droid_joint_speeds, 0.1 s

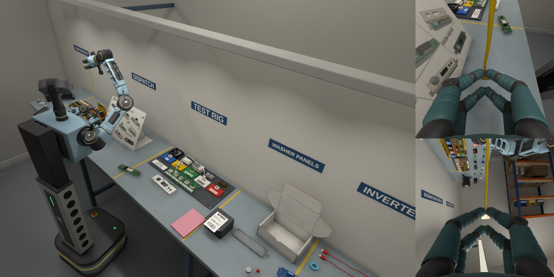R joints 117 8 -46 69 114 -79 -90, 374 121 616, 4 89 -46, -99 8 7, 0, tips 19 -6 131, 19 10 132, -19 4 131, -19 -5 131. L joints 14 56 -23 122 101 -71 35, 372 111 102, -5 -79 -61, -100 5 3, 1, tips 19 9 130, 19 -8 131, -19 -4 131, -19 5 131. Torso joints 708. Base. Camera -667 -1370 1219, 72 40 -57, 51 -86 5

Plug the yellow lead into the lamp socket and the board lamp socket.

[-0.41, 0.51, -0.03, 0.75, -0.05, 0.58, 0.99, 1.00, 0.000, 0.000, 0.000, 0.000, 0.000, 0.000, 0.000, 0.000, 0.000, 0.000, 0.000, 0.000, 0.01, 0.20, 0.31, 0.05, 0.21, 0.05, 0.32, 1.00, 0.000, -0.010, -0.010, 0.000, 0.010, -0.010, 0.000, 0.010, -0.010, 0.000, -0.010, -0.010, -0.003, 0.000, 0.000, 0.00]
